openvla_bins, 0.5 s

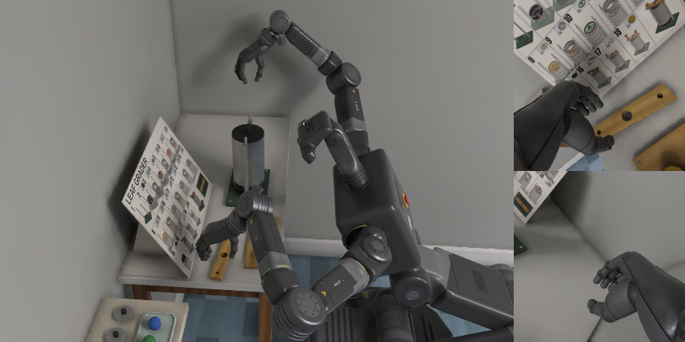R -21 -326 1960, 0 81 59, -98 13 -18, 27, tips 15 26 124, 21 68 126, 4 68 125, -12 68 121, -28 70 109. L -101 224 1524, 0 81 59, 98 13 -18, 50, tips 15 -14 125, 21 -79 126, 4 -80 125, -12 -80 122, -28 -82 109. Base. Camera 1132, 0 -81 -59

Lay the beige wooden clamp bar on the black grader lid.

128 128 128 128 128 128 74 128 128 128 128 128 128 128 128 128 128 128 128 128 128 128 128 150 145 128 128 128 77 128 118 128 128 138 128 128 138 128 128 138 128 128 137 128 128 128 128
